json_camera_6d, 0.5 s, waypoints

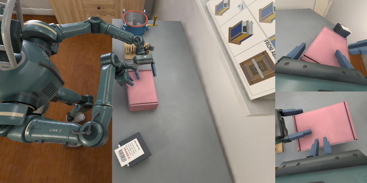R -34 -52 795, 40 38 83, 11 88 -45, 16. L 53 -92 862, 22 97 -5, -89 18 -42, 100. Base. Camera 795, 10 -46 -88
{"right": {"position": [-0.034, -0.052, 0.795], "rotation": [0.907, -0.278, -0.315, 0.113, 0.884, -0.454], "gripper": 0.016}, "left": {"position": [0.053, -0.092, 0.862], "rotation": [0.404, -0.138, -0.904, -0.888, 0.180, -0.424], "gripper": 0.100}, "base": [0.000, 0.000, 0.000]}

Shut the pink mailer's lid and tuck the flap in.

{"right": {"position": [-0.035, -0.041, 0.816], "rotation": [0.906, -0.280, -0.318, 0.114, 0.884, -0.453], "gripper": 0.016}, "left": {"position": [0.064, -0.112, 0.848], "rotation": [0.528, -0.112, -0.841, -0.834, 0.117, -0.539], "gripper": 0.100}, "base": [0.000, 0.000, 0.000]}
